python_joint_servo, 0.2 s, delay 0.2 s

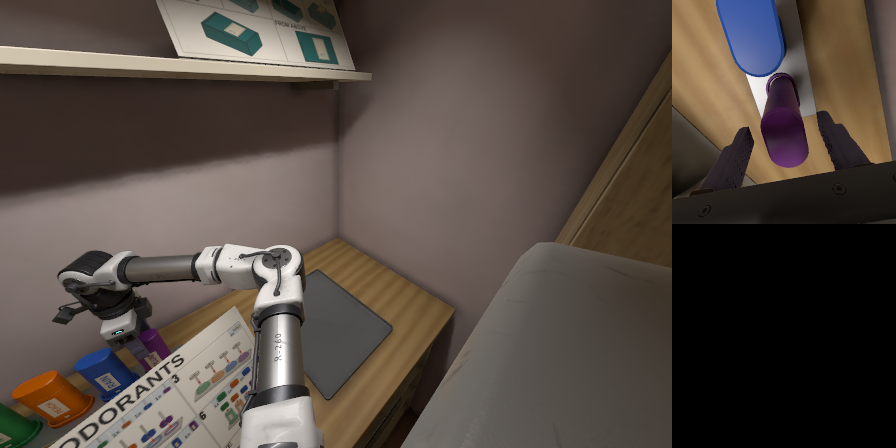R joints 39 96 -90 91 -85 89 -28, 792 66 135, 1 0 -100, 99 -16 1, 65. Torso joints 690. Base. Head -42 31. Camera 237 -61 656, 64 -58 -51, -67 -74 0
arm.servo_j([0.677, 1.674, -1.576, 1.591, -1.480, 1.558, -0.493])
arm.gripper.move(0.065)
torso.move(0.690)
base.move(0.000, 0.000, 0.000)
head.move(-0.740, 0.534)

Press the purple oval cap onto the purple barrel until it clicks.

arm.servo_j([0.673, 1.743, -1.511, 1.564, -1.410, 1.625, -0.505])
